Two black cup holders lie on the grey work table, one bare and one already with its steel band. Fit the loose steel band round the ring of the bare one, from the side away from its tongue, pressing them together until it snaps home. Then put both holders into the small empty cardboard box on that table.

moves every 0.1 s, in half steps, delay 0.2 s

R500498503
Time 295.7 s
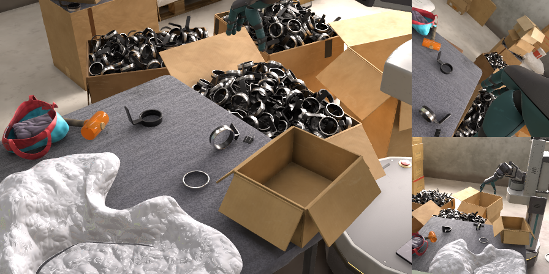C536 R517643545500600500439500579093t515490622i521603619m504605623r487605619l472601598e558600536

hold
Ri501500500r500493502l500498501
Ri502500500m501500500r500464501l501481507
R500500503m502500500r501442485l504457503
Rm502500500r503440464l509440481
Ri501500500r504464462l509453467
Rr503485473
Rr501497492l502496488
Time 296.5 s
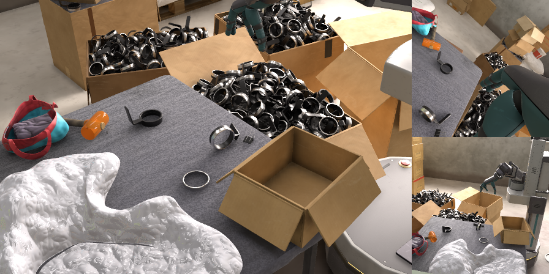C536 R517643545500600500439500579093t515490622i523603619m506605623r490535591l479539587e558601536

Ri498499500m498503499r500499495l501499496
Rt500501500i497489503m498517494
Ri498487503m499517494
Ri499488503m500517493r500500499
Ri500492501m500516491l501500500
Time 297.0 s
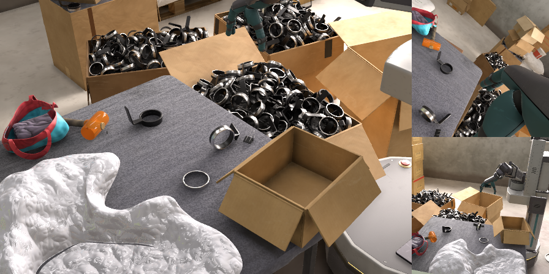C536 R517643545500600500439500579093t515491622i521594622m504619618r491532579l481533572e558601536

Rm500515490
Ri500498500m500515489
hold
Rm500507495
Rm500505496
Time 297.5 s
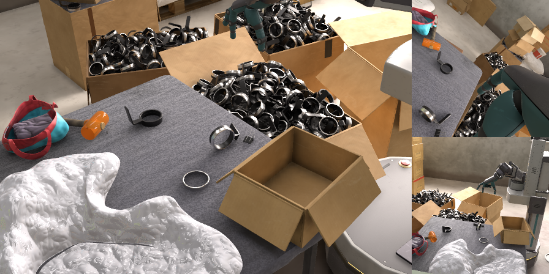C536 R517643545500600500439500579093t515491622i521586623m504642604r491532579l481533572e558601536

Rm500505495
Rm500505495
hold
hold
hold
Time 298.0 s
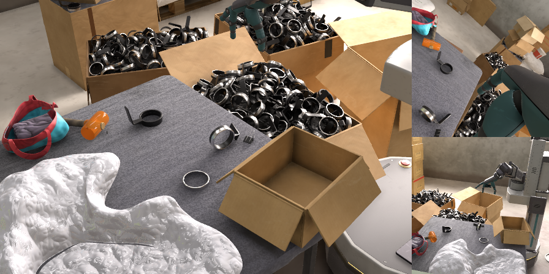C536 R517643545500600500439500579093t515491622i521586623m504650597r491532579l481533572e558601536

hold
R502498504
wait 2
R497502503497498500500
R484522497492488501500
R470544492487476502500
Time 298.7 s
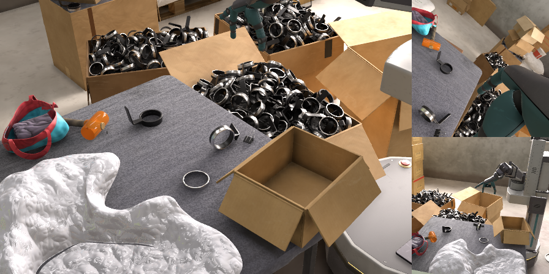C536 R517643545500600500438500579093t515491622i521586623m504650597r491532579l481533572e558601536

R455564488480466504500
R448574484475460505500
R445578485472458505500
R443580483472456505500
R443580483474456506500
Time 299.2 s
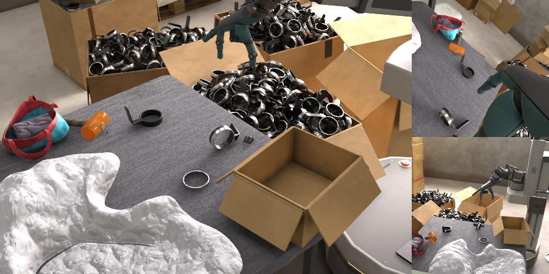C536 R507658541501599484420510559093t515491622i521586623m504650597r491532579l481533572e553613545

R445580485474458506500
R442582485474458506500
R441582483474456506500
R442580485474458506500
R443580483472458505500
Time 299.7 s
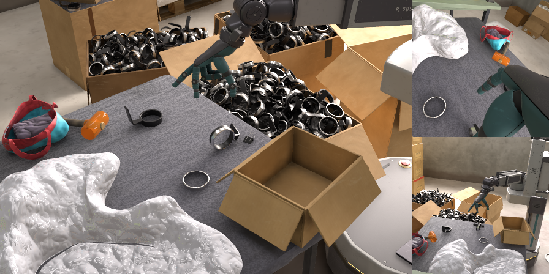C536 R490682534509592461402516515093t515491622i521586623m504650597r491532579l481533572e538633558

R442582482472456505500
R439582482472456505500
R439582482474458506500
R442580482474458506500
R451570484478464505500
